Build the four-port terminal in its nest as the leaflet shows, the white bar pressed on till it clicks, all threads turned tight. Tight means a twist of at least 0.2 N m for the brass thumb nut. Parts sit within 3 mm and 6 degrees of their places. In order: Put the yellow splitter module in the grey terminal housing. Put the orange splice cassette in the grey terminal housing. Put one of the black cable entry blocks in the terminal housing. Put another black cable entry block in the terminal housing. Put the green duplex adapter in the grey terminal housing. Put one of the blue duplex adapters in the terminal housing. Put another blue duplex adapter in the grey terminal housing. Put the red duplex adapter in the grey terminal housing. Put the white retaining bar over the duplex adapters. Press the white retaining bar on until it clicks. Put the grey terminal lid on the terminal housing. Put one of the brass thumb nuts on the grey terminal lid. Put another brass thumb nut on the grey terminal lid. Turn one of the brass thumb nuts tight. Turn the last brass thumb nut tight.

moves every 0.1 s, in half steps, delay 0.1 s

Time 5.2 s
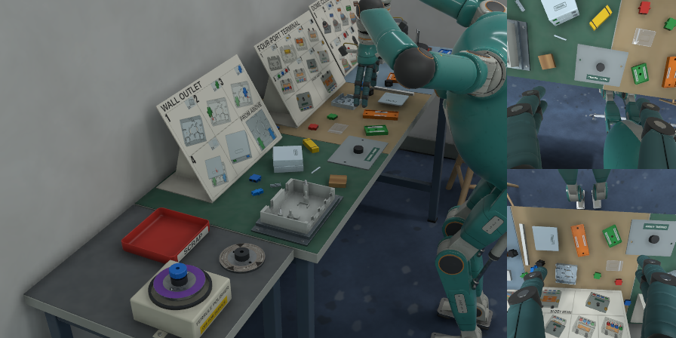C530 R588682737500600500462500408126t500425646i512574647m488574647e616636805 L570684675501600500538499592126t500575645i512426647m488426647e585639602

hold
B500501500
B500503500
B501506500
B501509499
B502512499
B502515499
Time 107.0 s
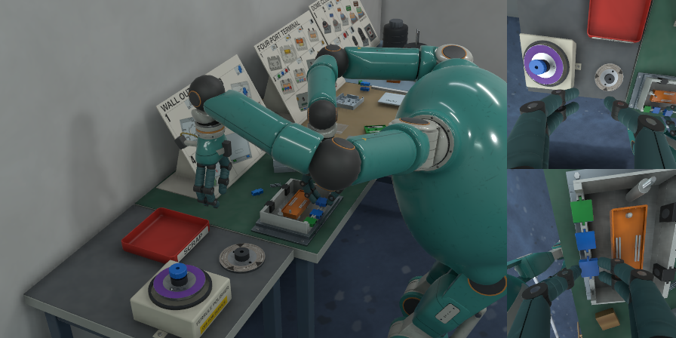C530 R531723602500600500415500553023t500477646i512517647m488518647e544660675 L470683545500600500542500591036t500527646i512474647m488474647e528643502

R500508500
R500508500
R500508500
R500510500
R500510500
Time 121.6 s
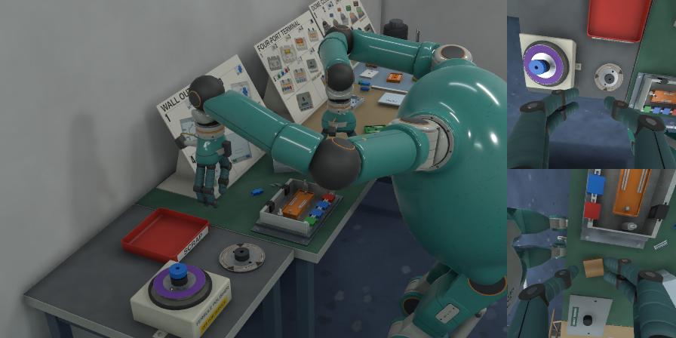C530 R546711634499600500404499526036t500473646i512526647m488525647e553656704 L470683545500600500542500591036t500527646i512474647m488474647e529643502

R547502615502474500500
R547500615500474500500e598500606
R547500615500474498500e613496598
R547500617502472498500
R546500611502474498500
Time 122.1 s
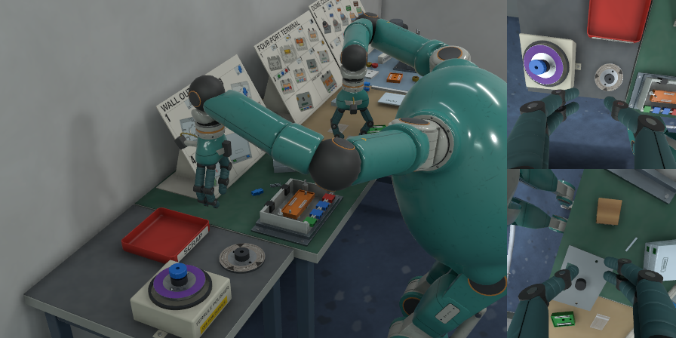C530 R559711666499600500400499501036t500473646i512526647m488525647e578657734 L470683545500600500542500591036t500527646i512474647m488474647e528643502

R535500586502480498500
R524500561502486500500e576518529
R518500548502488500500e553556521
R518502546500490500500e551566518
R521502558500488500500e570532513
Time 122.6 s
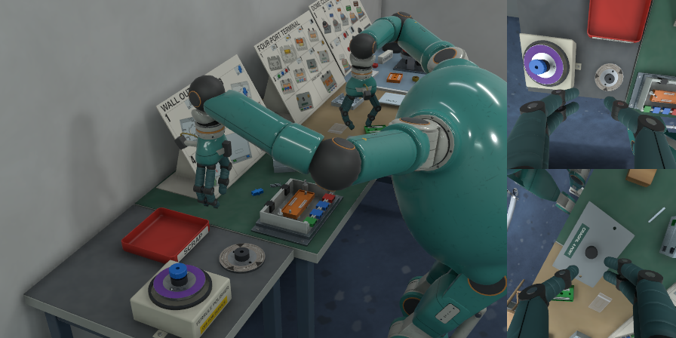C530 R567711686499600500401499485036t500473646i512526647m488525647e606662748 L470683545500600500542500591036t500527646i512474647m488474647e529643502

R535502584502482498500e621478513
R544498605502476500500
R546500611500476500500
R544500609500474500500
R544500611502474500500
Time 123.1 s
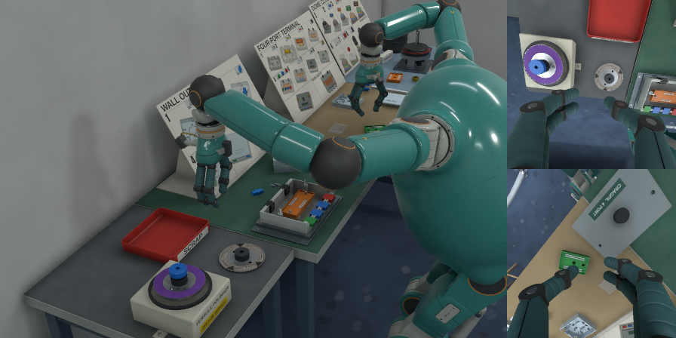C530 R578712711500600499406500467036t500473646i512526647m488525647e640652747 L470683545500600500542500591036t500527646i512474647m488474647e529642502

R547500615502474500500e571398426
R549498617502472500500e551436441
R549498617502472500500e535464459
R549500617502472500500
R549502617502472500500
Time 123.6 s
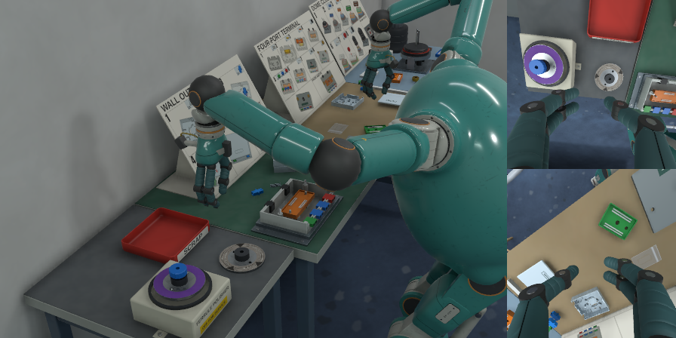C530 R590711742500600500417500444036t500473646i512526647m488525647e659628731 L470683545500600500542500591036t500527646i512474647m488474647e528643502

R547502615502472500500
R547500615502472498500
R549500617500472498500
R549502613500474498500
R544504607502476498500
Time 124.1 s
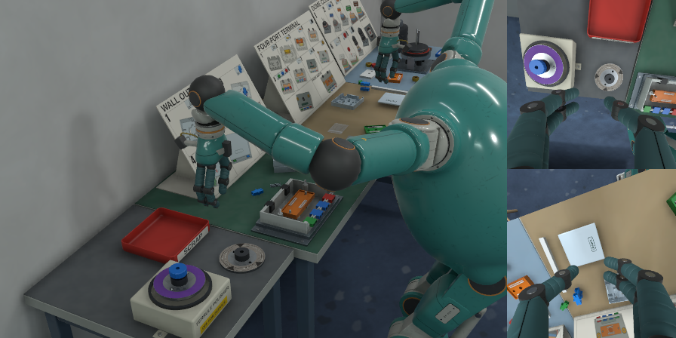C530 R604711774500600499434499425036t500473646i512526647m488525647e660630731 L470683545500600500542500591036t500527646i512474647m488474647e528643502

R538508596502476498500
R530528575502480500500
R521546552502484500500
R511554527
R503550510
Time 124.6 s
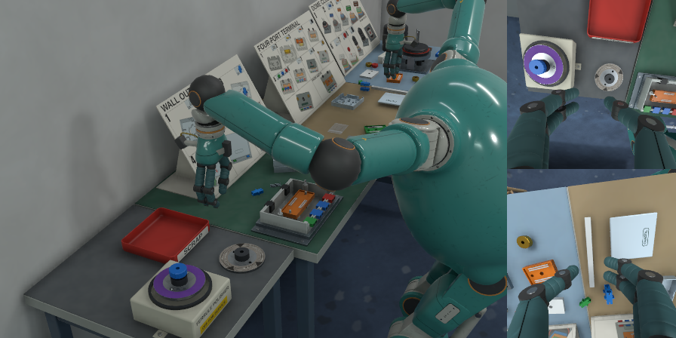C530 R612718795500600499448499414036t500473646i512526647m488525647e655638738 L470683545500600500542500591036t500527646i512474647m488474647e528643502

R500540500
R500528498
R500514500
hold
hold
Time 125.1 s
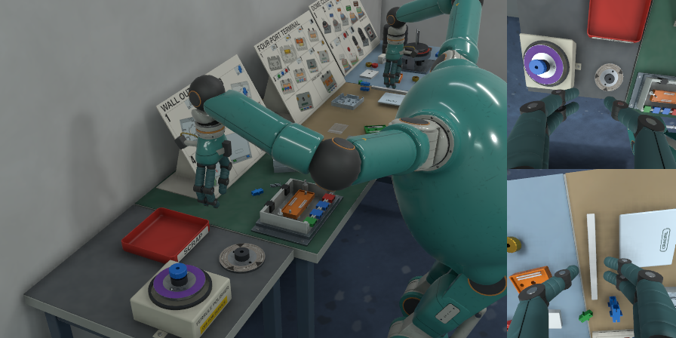C530 R613726796500600500448500414036t500473646i512526647m488525647e654641740 L470683545500600500542500591036t500527646i512474647m488474647e528643502

hold
R498506498t500507500i500494500m500495500
R496514499
R496520499i500494500m500495500
R498522498t500504498i500497499m500497499
R500520498t500501500i500498500m500498500
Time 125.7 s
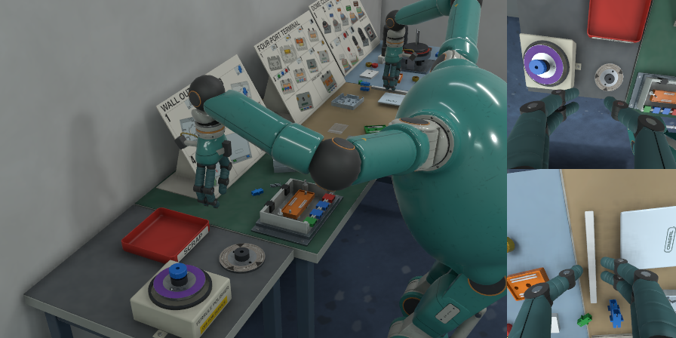C530 R612730796500600500448500414024t500479646i512520647m488520647e653642741 L470683545500600500542500591036t500527646i512474647m488474647e528643502

R500516498
R500512500t500499500
R500508500
hold
hold
hold
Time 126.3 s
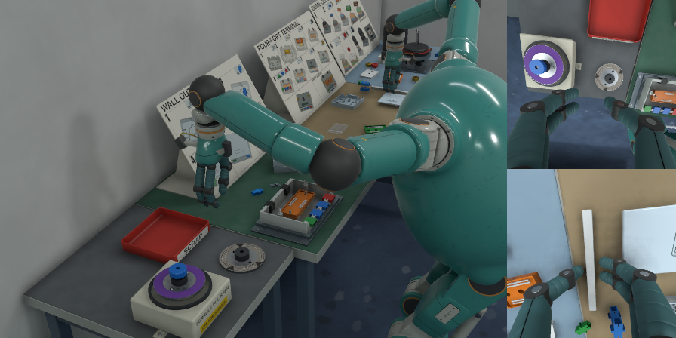C530 R612733795500600500448500414022t500479645i512519647m488519647e653643741 L470683545500600500542500591036t500527646i512474647m488474647e528643502

Rt500504500i500495500m500495500
hold
Rt500504500i500495500
Rt500504500i500494500m500494500
Rt500504501i500494500m500494500
Rt500504501m500494500
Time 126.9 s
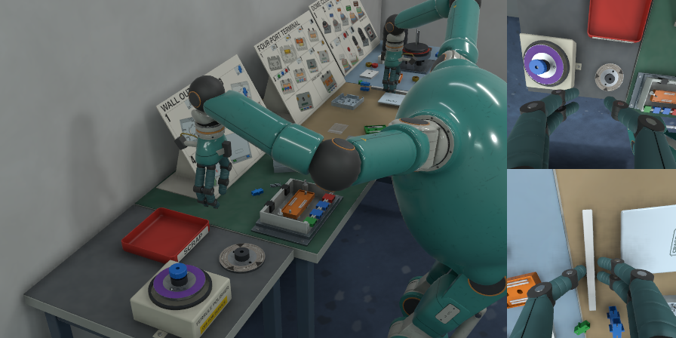C530 R611732795500600499448499414013t500485645i512517647m488513647e653643741 L470683544500600500542500591036t500527646i512474647m488474647e528643502

Rt500505500i500493499m500494500
Rt500500499i500492499m500499499
Ri500492499
Rt500503499i500498499m500497499
Rt500508498i500496499m500494499
Rt500512496i500493497m500491497
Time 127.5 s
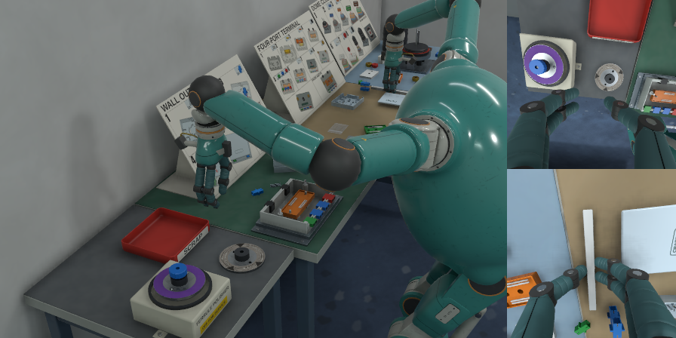C530 R612732795500600500448500414008t500487646i512512647m488512647e653643741 L470683544500600500542500591036t500527646i512474647m488474647e528643502

Rt500513495i500491496m500489496
Ri500490496
R500494502
R500472502
R500444502
R500426498500498500500
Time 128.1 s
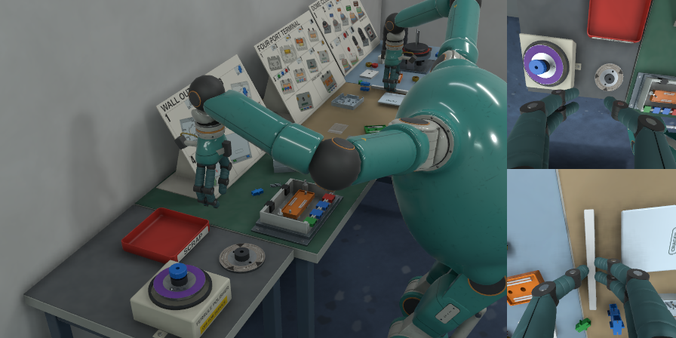C530 R612728795500600500448500414007t500488646i512512647m488511647e654641740 L470683545500600500542500591036t500527646i512474647m488474647e528643502

R491422479500492500500
R477432448500482500500
R466452420500476500500
R457478399498474500500
R454496389498474500500
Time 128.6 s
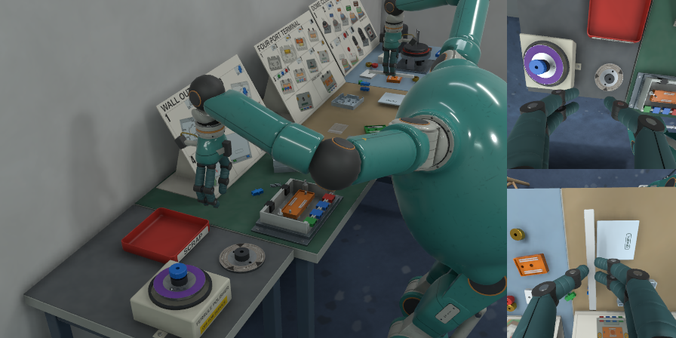C530 R607712785500600501459501409007t500488646i512512647m488511647e658633734 L470683545500600500542500591036t500527646i512474647m488474647e528643502

R451500385498474500500e514488486
R451500385498474500500e509496493
R451500387498474500500e502500500
R453500385498474500500
R451498385498474502500
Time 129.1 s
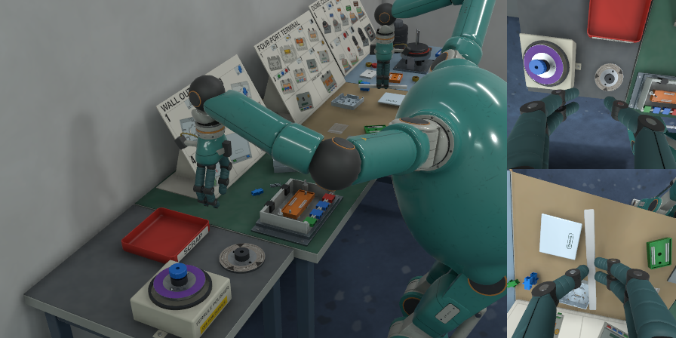C530 R595712754501600500483501402007t500488646i512512647m488511647e661630731 L470683545500600500542500591036t500527646i512474647m488474647e528643502

R451500385498474500500
R453502387498474500500
R453502387498476500500
R451500385498476500500
R451500385498474500500
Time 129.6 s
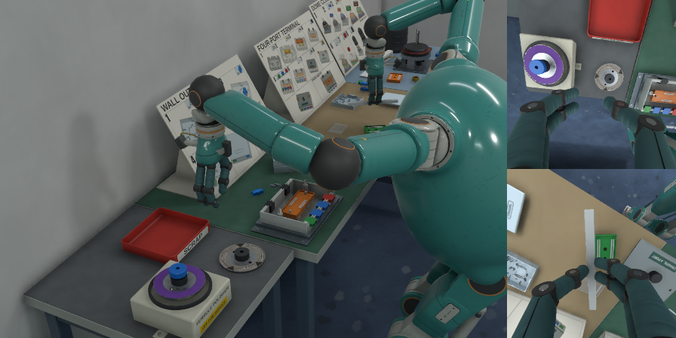C530 R582712722501600501507501400007t500488646i512512647m488511647e652638740 L470683545500600500542500591036t500527646i512474647m488474647e528643502

R453500385498474500500e361604548
R453500385498474500500e340590524
R451500385498474500500
R453500383498474500500
R453500383500474500500
